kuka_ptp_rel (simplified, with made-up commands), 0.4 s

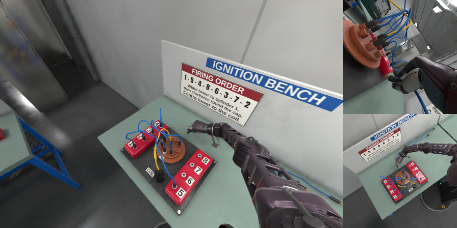R joints 45 33 -66 25 -13 60 38, 581 -238 929, 54 35 -77, 25 80 54, 5, tips 14 27 104, 13 50 105, 6 38 53, -8 36 47, -18 35 43. Torso joints 846. Base. Camera 131 -20 1568, 68 -15 -72, -22 -98 0

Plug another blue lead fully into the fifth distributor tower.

PTP_REL {A1 0.99, A2 4.65, A3 -3.14, A4 16.08, A5 -6.56, A6 -7.10, A7 -5.75}
GRIP(0.0)
SET_thumb({thumb_x -1.2, thumb_y -0.2, thumb_z -0.7})
